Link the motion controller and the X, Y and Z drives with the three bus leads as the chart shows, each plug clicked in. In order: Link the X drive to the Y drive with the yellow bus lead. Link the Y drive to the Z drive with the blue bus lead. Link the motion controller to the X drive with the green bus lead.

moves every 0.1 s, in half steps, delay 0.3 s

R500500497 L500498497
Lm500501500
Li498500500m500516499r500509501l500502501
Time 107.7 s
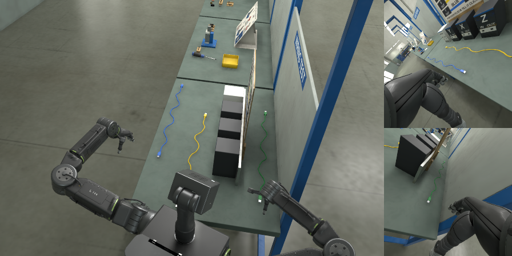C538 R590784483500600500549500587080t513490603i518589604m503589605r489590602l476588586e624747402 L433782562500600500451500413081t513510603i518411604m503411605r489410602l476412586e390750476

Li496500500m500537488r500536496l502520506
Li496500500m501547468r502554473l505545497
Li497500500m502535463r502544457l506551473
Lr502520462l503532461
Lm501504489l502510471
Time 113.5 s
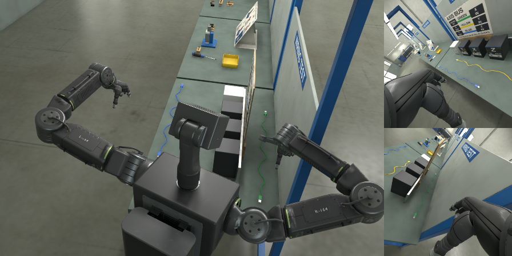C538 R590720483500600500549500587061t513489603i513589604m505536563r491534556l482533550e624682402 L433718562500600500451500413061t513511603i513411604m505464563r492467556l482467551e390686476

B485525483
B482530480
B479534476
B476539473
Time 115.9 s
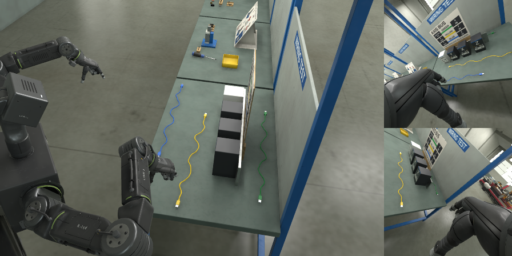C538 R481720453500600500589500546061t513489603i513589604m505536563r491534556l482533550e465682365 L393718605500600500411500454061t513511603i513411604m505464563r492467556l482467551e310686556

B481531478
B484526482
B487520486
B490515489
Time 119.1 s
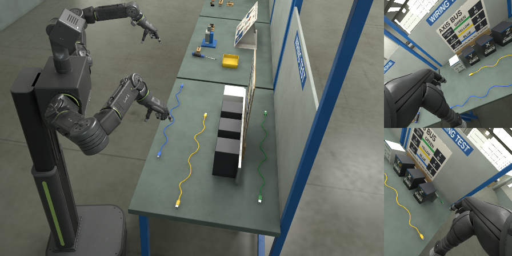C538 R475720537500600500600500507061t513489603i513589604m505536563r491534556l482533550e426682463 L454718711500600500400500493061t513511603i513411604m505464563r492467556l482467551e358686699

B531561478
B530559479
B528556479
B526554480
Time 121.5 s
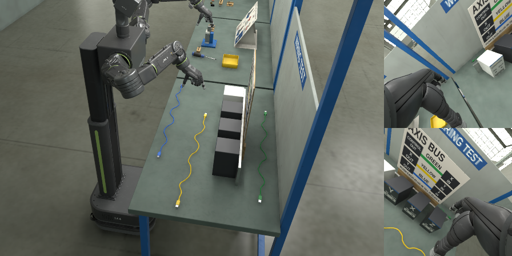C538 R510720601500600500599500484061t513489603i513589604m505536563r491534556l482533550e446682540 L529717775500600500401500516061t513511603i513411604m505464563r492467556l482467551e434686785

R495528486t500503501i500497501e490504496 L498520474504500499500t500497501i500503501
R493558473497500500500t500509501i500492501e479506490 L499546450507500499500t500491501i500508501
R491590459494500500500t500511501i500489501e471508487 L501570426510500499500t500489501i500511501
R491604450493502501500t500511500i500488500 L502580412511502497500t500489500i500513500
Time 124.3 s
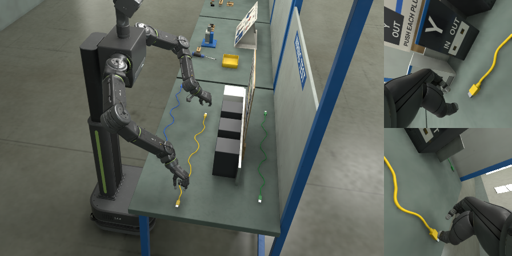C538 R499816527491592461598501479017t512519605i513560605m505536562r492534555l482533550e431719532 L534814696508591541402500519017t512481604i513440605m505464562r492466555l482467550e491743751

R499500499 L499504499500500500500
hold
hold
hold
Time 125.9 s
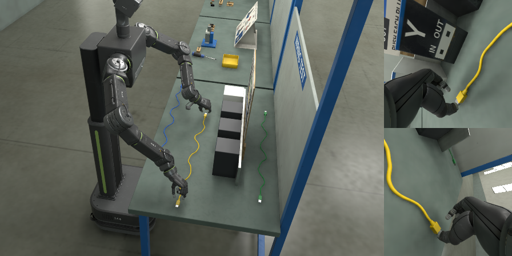C538 R498821521491590458598500478017t512519605i513560605m505536562r492534555l482533550e433722533 L534821691509590543402500520017t512481604i513440605m505464562r492466555l482467550e492747744

R497520497 L499522499
hold
hold
hold
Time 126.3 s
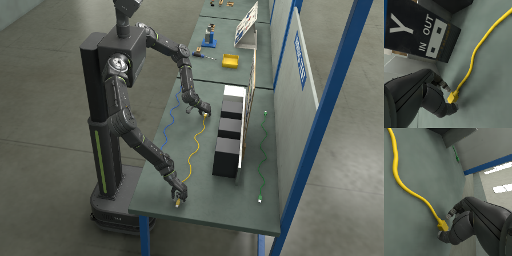C538 R497828520490590457598500478017t512519605i513560605m505536562r492534555l482533550e436726535 L534828690509590543402500521017t512481604i513440605m505464562r492466555l482467550e491750741

Rt500504500i500498500 Lt500497500i500503500
Rt500506500i500495500 L500498503t500495500i500505500
Rt500506500 Li500505500
Rt500505500i500495500 Lt500496500i500505500
R497498503t500505500i500495500 L499498501t500497500i500505500
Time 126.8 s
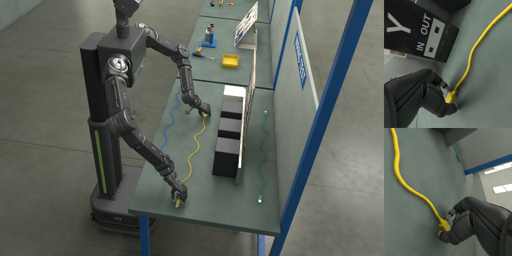C538 R497829520490590457598500478016t512519605i513560605m505536562r492534555l482533550e437727535 L534829690509590543402500521016t512481604i513440605m505464562r492466555l482467550e491751741

Rt500505500i500495500 Lt500497500i500505500
Rt500505500i500495500 Lt500497500i501506500
Rt501505498i501495498 Lt500501500i500502500
Rt501513495i502486495m500500498r500500498l500500498 Lt501491498i502510497m500500499r500500499l501500499
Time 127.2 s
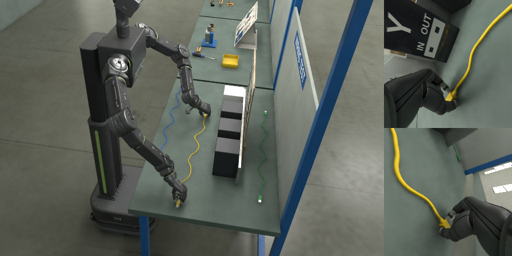C538 R497829520490590457598500478006t513526605i513554605m505536562r492534555l482533550e437727535 L534828691509590543402500521008t513475604i513447605m505464562r492466555l482467550e491751741

Rt503522490i504478490m500500497l501500498 Lt502482494i503517493m500500497r500500497l501500498
Rt503523490i504478490r500500497 Lt503476490i504522489
Ri504477490m500500497l501500498 Lm500500497l501500498
Rm500500497r500500498 Lt503476490i504522489m500500497r500500498l501500498
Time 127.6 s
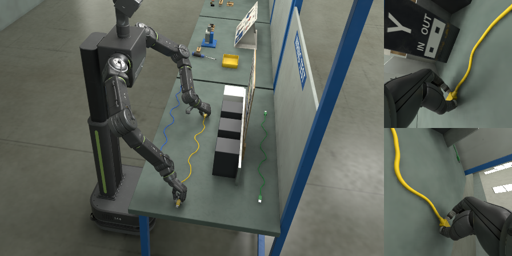C538 R497829520490590457598500478004t513528605i513552605m505536562r492534555l482533550e436727535 L534828690509590543402500521006t513475604i513450606m505464562r492466555l482467550e491751741

Rr500500498l500500498 Lt502477491r500500498
Rm500500497r500500498l500500498 Lm500500497r500500498l500500498
hold
Rm500500497r500500498l500501498 Lt503477491m500500497r500500498l500500498
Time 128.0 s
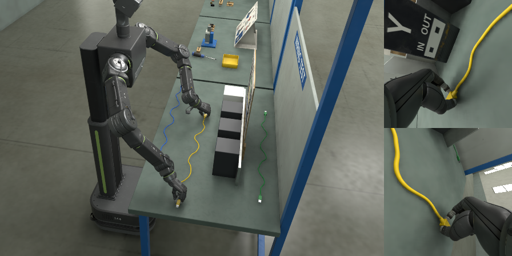C538 R497829520490590457598500478002t513529604i514552605m505537558r492534552l483533547e436727535 L534828690509590543402500521003t513473604i514450605m505464558r492466552l483467547e491751741

R500494503500498500500 L499496501
R501476513500492500500 L497478500499506499500
R504454527500484500500m500501499r500501498l500501499 L497454497499514499500m500499498r500499498l500499499e510472521
R509430550499476499500 L496432490500524500500e514458531
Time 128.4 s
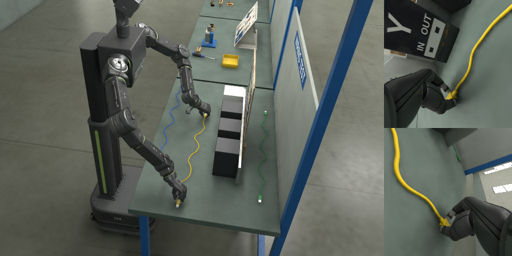C538 R497829520490590457598500478002t513529604i514552605m505537555r492534550l482533545e436727535 L534828690509590543402500521004t512473604i513450605m505463555r492466550l482467545e491751741

R512420567499470499500 L495420483500532500500e514452531
R516432577500466500500 L495436483499538501500
R517452581500462500500 L496460487500540500500
R520474587500458500500m500500499r500501499l500501499 L496480490500540500500
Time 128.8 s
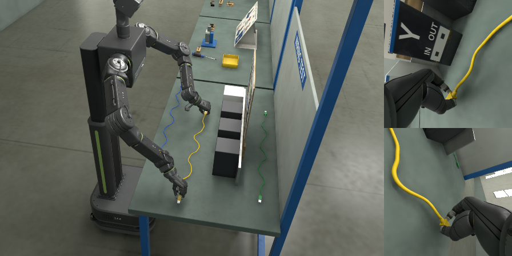C538 R498822523494590456599500486003t513529604i514552605m505537553r492534548l482534544e433723533 L534822689513590542404500528004t512473604i513450605m505463553r492466548l482466544e492747744

R522486595500456500500 L496488490500540500500
R525492607503454500500e531504506 L496492490499540501500
R526494614503454500500e541502508 L497492491499540501500
R526496616500454500500 L497492491499540499500
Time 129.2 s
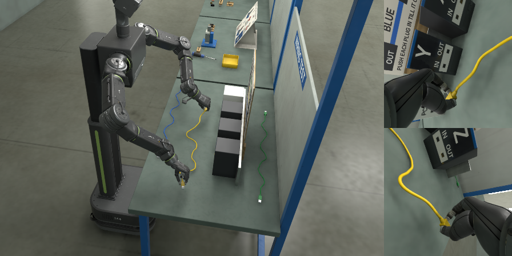C538 R502813537504589455600500508003t513529604i514552605m505538553r492535547l482535543e429719532 L534813686522590538413500549004t512473604i513450605m505462553r492465548l482466544e493741749

R525496618500456500500 L496492490499540499500
R526498619500456500500 L495494489500540500500e503476511
R528498618501456499500 L495496486499540501500
R528498618501454499500 L496498487499540501500
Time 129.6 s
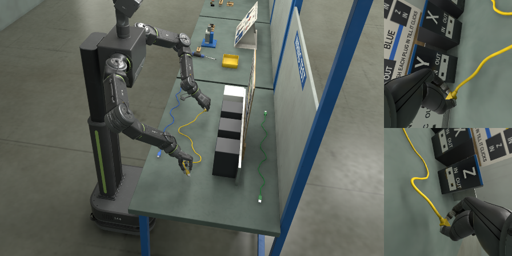C538 R507812556515590458594500535003t513529604i514552605m505537552r492535547l482536542e435719533 L534812684530590532428500569004t512473604i513450605m505462553r492465548l482466544e492738753

R528496618500454500500e570506530 L497498489499538501500t504477490i504522490r500499499l500499499
R526496616500454500500e576502535 L500498489500538500500
R526496616501454501500 L500498489499540499500
R528496615501456501500 L502498490499540499500
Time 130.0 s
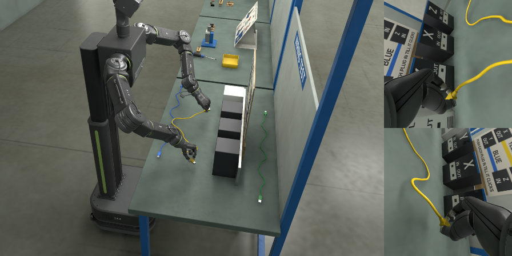C538 R512812577526590464581500559003t513529604i514552605m505537552r492535547l482536542e445722537 L533812681537590523446500584004t512473604i513451605m505462553r492465548l482466544e492734755

R529496614501456501500 L502500493500540500500
R527496599501456499500 L503500492500540500500
R525498581501456499500 L504502490499540501500
R531504564501458499500 L514504483499540501500t505478491i503523489r499499500
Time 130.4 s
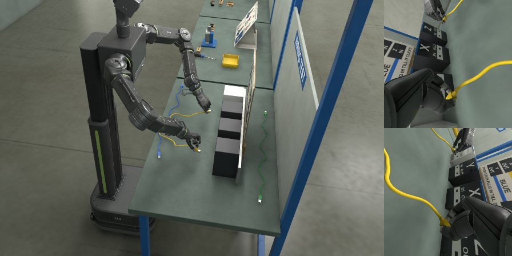C538 R518812597534590472562501579003t513529604i514552605m505537552r492535547l482536542e458722543 L534812679542590514468500595004t512472604i514450605m505462552r492465547l482465543e493731756

R544510555500462500500 L526508481500538500500
R554516539500466500500 L539512479500534500500
R558518522500468500500 L544516482500530500500
R549516508500474500500 L541514488500524500500
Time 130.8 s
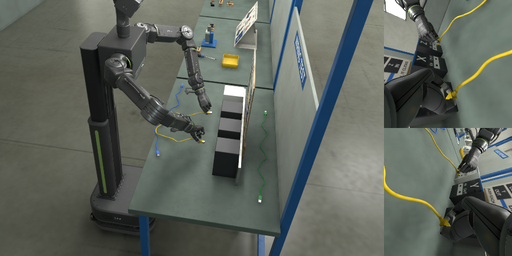C538 R523812613541590482539500592003t513529604i514552605m505537552r492535547l482536542e469721551 L535812677544590503492501600004t512472604i514450605m505462552r492464547l482465543e496726754

R538512499501480499500 L533510493500518500500
R523506498501488499500 L518504496
hold
hold
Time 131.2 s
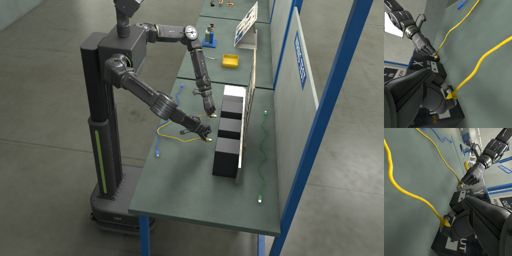C538 R533815618543590491520501598003t513529604i514552605m505537552r492535547l482536542e477721560 L543815673544590494511501599004t513472604i515450605m505462552r491464547l482465543e503722744

Rt504521491r499501500
hold
hold
hold
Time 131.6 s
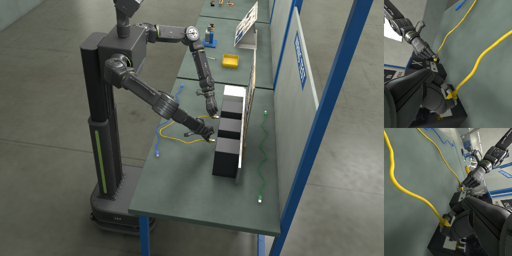C538 R536816618544590493515500599003t513529604i514552605m505537552r492535547l482536542e478722562 L545816673543590493515501599004t514472604i515450605m505462552r491464547l482465543e504721741

hold
R497500497
hold
hold
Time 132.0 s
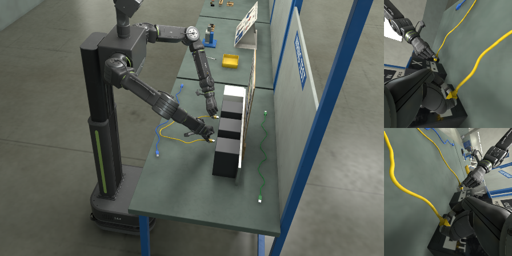C538 R536816618544590493515500599003t514529604i514552605m505537552r491536547l482536542e478722562 L545816673543590493515501599004t514472604i515450605m505462552r491464547l482465543e504721741

hold
hold
Lt505477491i503523489
L499498499
R500496497 L499498496497500500500
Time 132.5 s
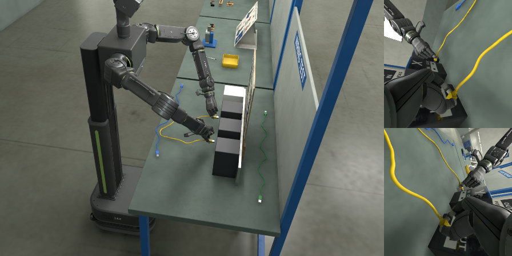C538 R536816618544590493515500599003t514529604i514552605m505537552r491536547l482536542e478722562 L545816673543590493515501599004t514472604i515450605m505462552r491464547l482465543e504721741

R503494494503500500500 L502496493
R507494493 L504496493496498501500
R509496494503500500500 L506496494t500478491
R509498497 L506498497497500500500
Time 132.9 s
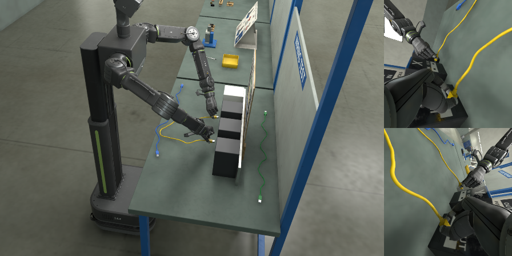C538 R536816618544590493515500599003t514529604i514552605m505537552r491536547l482536542e478722562 L545816672543590492515502599004t517472604i513450605m505462552r491464547l482465543e504721741

R506498500 L506498500
R506498500 L506498500
R504498499 L506498500t499478491
R506498497 L507498499
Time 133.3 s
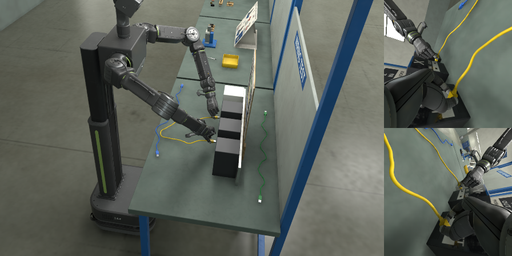C538 R538816617544590495515498599003t514529604i514552605m505537552r491536547l482536542e478722561 L547815671543590491515503599004t517472604i513450605m505462552r491464547l482465543e504722741

R507498499 L506498497
L504498499
R503498500 Lt498478491
hold
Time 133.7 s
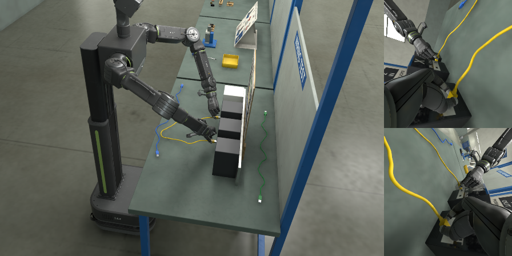C538 R539815617544590495515498599003t514529604i514552605m505537552r491536547l482536542e479722562 L548815671543590490515504599004t517472604i513450605m505462552r491464547l482465543e505722740

hold
L499500501
Rt501521491 L493500501t496478491
L489498503
L487498501
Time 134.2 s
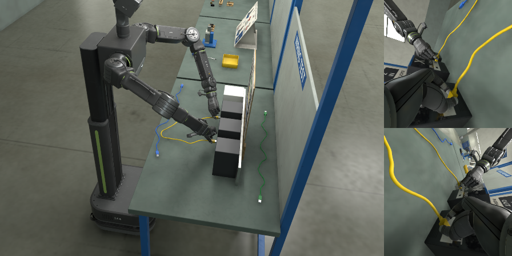C538 R540815617544590495515498599003t514529604i514552605m505537552r491536547l482536542e479722563 L548815671543590490515504599004t517472604i513450605m505462552r491464547l482465543e505722739

L487498501
hold
Lt504478491
hold
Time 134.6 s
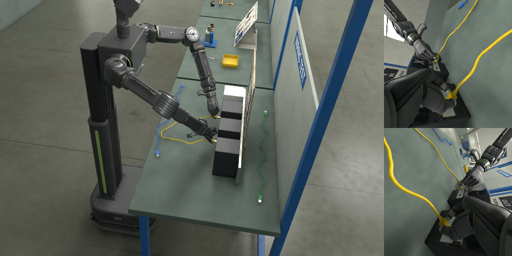C538 R540815617544590495515498599003t514529604i514552605m505537552r491536547l482536542e479722563 L547815672543590490515504599004t512472604i513450605m505462552r491464547l482465543e504722740

hold
hold
hold
L500500500500498500500t506478491
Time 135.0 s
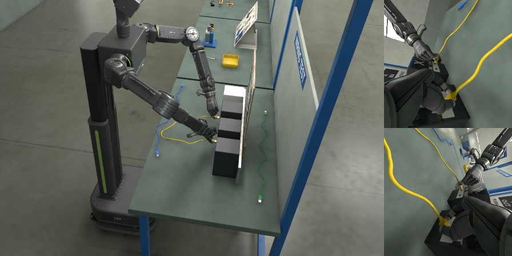C538 R540815617544590495515498599003t514529604i514552605m505537552r491536547l482536542e479722563 L546815672543590490515504599004t510472604i513450605m505462552r491464547l482465543e504722741

L500502500497494500500
L499504501494488500500
L497502503494488500500
L499502501496490501500
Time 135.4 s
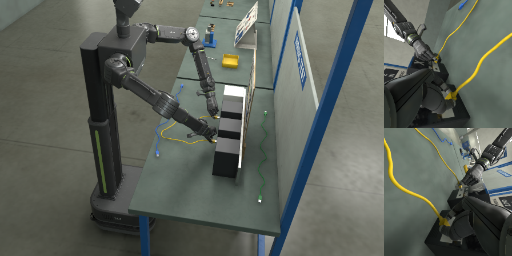C538 R540815617544590495515498599003t514529604i514552605m505537552r491536547l482536542e479722563 L546815672543590490514504599004t511472604i513450605m505462552r491464547l482465543e504722741

L501500501497494500500
L501500499
Rt501521492i504476489 L504498499
L504498499
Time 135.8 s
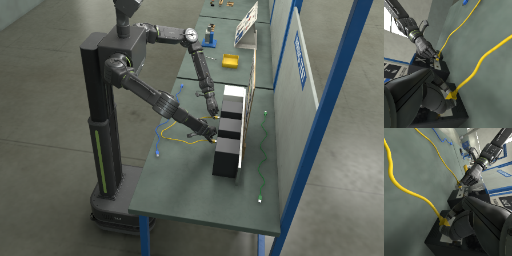C538 R540815617544590495515498599003t514529604i514552605m505537552r491536547l482536542e479722563 L546816672543590491508507599004t512473604i513450605m505462552r491464547l482465543e502725744

L507498499
L507500499
hold
hold
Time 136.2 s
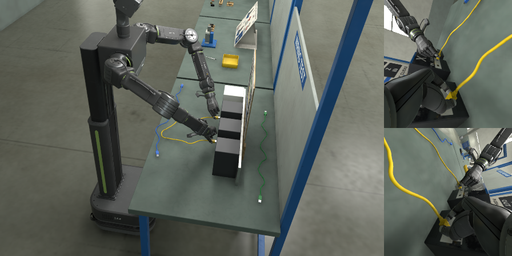C538 R540815617544590495515498599003t514529604i513551605m505537552r491536547l482536542e479722563 L547816672543590491507507599004t512473604i513450605m505462552r491464547l482465543e502726743

hold
L497498503
Rt501522491 L491498503
L489500503
L486500503
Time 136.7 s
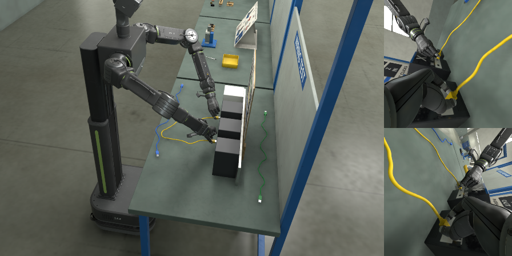C538 R540815617544590495515498599003t514529605i513551605m505537552r491536547l482536542e479722563 L548816671543590490507507599004t513473604i513450605m505462552r491464547l482465543e503726743

hold
L492498500
hold
Lt505477491
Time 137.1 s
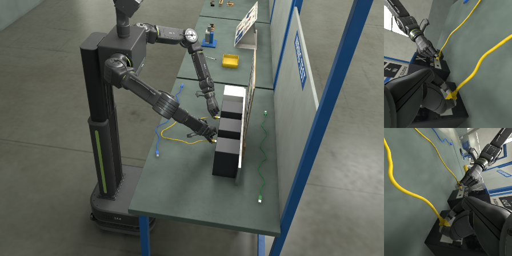C538 R540815617544590495515498599003t514529604i513551605m505537552r491536547l482536542e479722563 L547816672543590491507507599004t512473604i513450605m505462552r491464547l482465543e502726744

hold
hold
hold
hold
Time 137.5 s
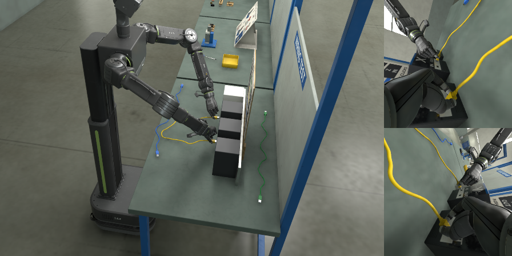C538 R540815617544590495515498599003t514529604i513551605m505537552r491536547l482536542e479722563 L546816672543590490507507599004t512473604i513450605m505462552r491464547l482465543e502726744

hold
Rt500522491
hold
L499498499503502500500
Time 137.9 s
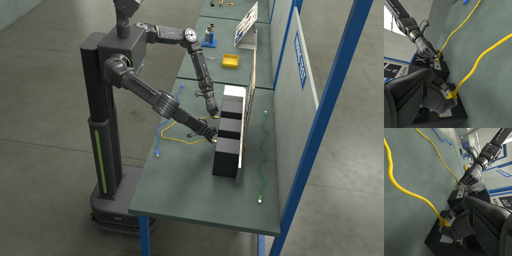C538 R540815617544590495515498599003t514529604i513551605m505537552r491536547l482536542e479722563 L546816672543590490507507599004t514473604i513450605m505462552r491464547l482465543e502726744

L500498497506506500500
L503496497507510499500
L503496497507510499500
L503496500
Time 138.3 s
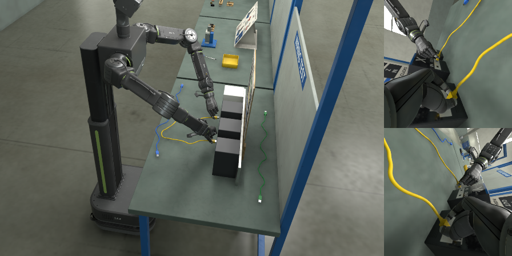C538 R540815617544590495515498599003t513529604i513551605m505537552r491536547l482536542e479722563 L546816672543590491508507599004t514473604i513450605m505462552r491464547l482465543e502726744

L503498500503504500500
L503498500
L504498499t502477490
L506498497
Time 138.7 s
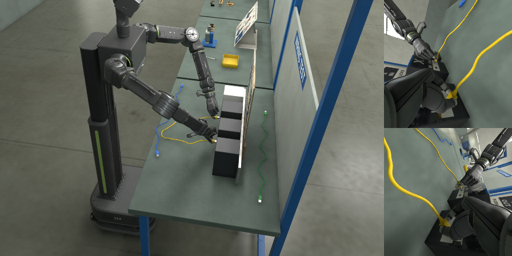C538 R540815617544590495515498599003t513529604i513551605m505537552r491536547l482536542e479722563 L546816672543590492513503599004t514473604i513450605m505462552r491464547l482465543e504723741

L509500497
L507500499
hold
hold
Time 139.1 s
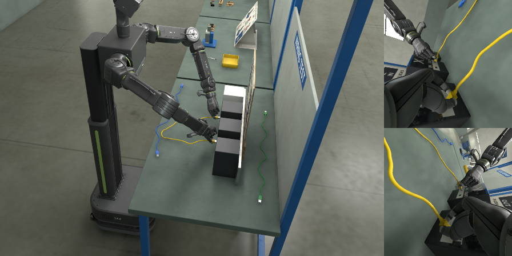C538 R540815617544590495515498599003t513529604i513551605m505537552r491536547l482536542e479722563 L547815671543590492514502599004t514473604i513450605m505462552r491464547l482465543e505722740

R500500500497498491500 L501498501500502492500
R500500500496496484500t501529486i506471484 L501500501500504483500t502471486i506529484
R499502499493494479500t502530485i507469483 L500500503500506477500t502469485i507531483
R497500500492492477500t502530484i507469482 L500500503502508476500t502469484i507531482
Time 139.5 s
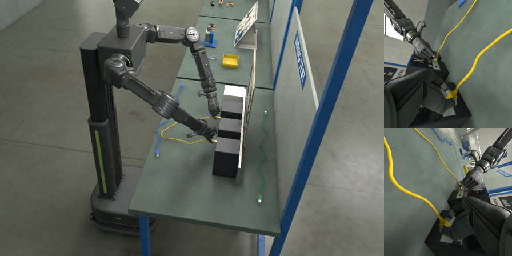C538 R540815617544590495515498599003t513529604i513551605m505537552r491536547l482536542e479722563 L548816671543590492514502599004t514472604i513450605m505462552r491464547l482465543e505722739

R499502499489492477500 L500500503502508476500
R500502500489492477500 L501500501503508475500
R500500500489492477500 L501500501502508473500
R500500500490490479500 L501498501503510475500
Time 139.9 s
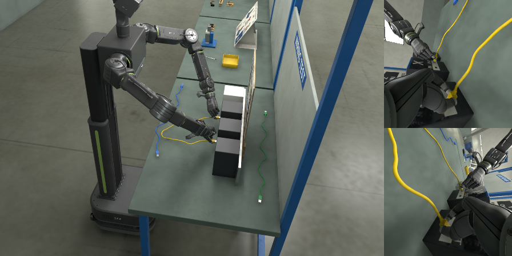C538 R540815616553585493512500599003t513529604i513551605m505537552r491536547l482536542e476726560 L548816671552585491517500599003t514472604i513450605m505462552r491464547l482465543e502726743

R504500501486484486500 L506498500507516482500
R510500499483480494500 L513498499514520489500
R517498497482480498500 L517498497517520495500
R521498496484484501500 L523498498516516496500
